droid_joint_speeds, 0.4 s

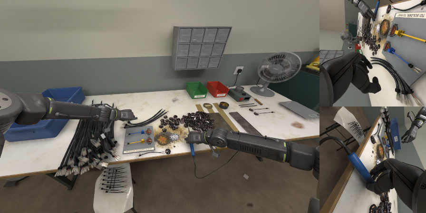R joints 60 71 -90 110 66 -22 -36, 492 -255 16, 45 -14 -88, 28 96 0, 15, tips 12 25 104, 20 52 105, 5 52 105, -8 34 49, -17 32 46. L joints 111 25 -147 86 40 10 21, 635 106 114, 60 0 -80, 0 100 0, 16, tips 14 -19 90, 14 -59 91, 5 -37 62, -8 -34 55, -18 -33 50. Torso joints 655. Base. Head -8 38. Camera 138 -12 588, 78 -11 -62, -14 -99 0

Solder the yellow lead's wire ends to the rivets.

[0.15, 0.10, 0.06, 0.13, 0.32, -0.16, -0.10, 1.00, 0.000, 0.000, 0.000, 0.000, 0.000, 0.000, 0.000, 0.000, 0.000, 0.000, 0.000, 0.000, 0.000, 0.000, 0.000, 0.00, 0.01, 0.01, 0.01, 0.00, -0.01, -0.01, 0.80, 0.000, 0.000, 0.000, 0.000, 0.000, 0.000, 0.000, 0.000, 0.000, 0.000, 0.000, 0.000, 0.000, 0.000, 0.000, 0.000, 0.000, 0.000, 0.000, 0.00, 0.00]
